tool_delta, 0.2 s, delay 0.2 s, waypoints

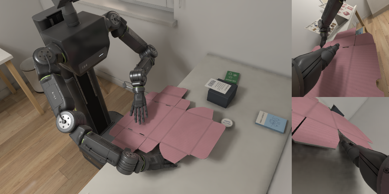R -22 890 450, 19 98 7, 92 -21 34, 25, tips 46 87 63, 22 120 81, 4 129 85, -15 122 82, -34 103 71. L -118 861 733, 1 98 -18, -1 18 98, 24, tips 46 -87 62, 23 -120 81, 4 -127 89, -15 -122 82, -34 -103 72. Base. Camera 1665, -7 71 70, 100 9 0

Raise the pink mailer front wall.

R501505496500500500499t501500500i501499501m500500500r501499501l500500500 L493467543507498486501t501500500i500500500m500498496r499501500l501500500 B500500500
